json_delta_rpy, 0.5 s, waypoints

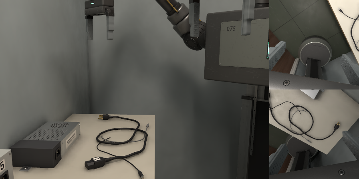R 551 -314 343, 1 0 -100, 2 -100 0, 110. L 552 145 344, 0 0 -100, 0 -100 0, 110. Camera 1051 458 318, -64 -75 -17, -76 65 -1

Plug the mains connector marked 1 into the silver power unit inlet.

{"right": {"position": {"x": 101.2, "y": 138.9, "z": -31.4}, "rotation": {"roll": -5.2, "pitch": -18.8, "yaw": 26.3}}, "left": {"position": {"x": 0.2, "y": 0.2, "z": -0.1}}}
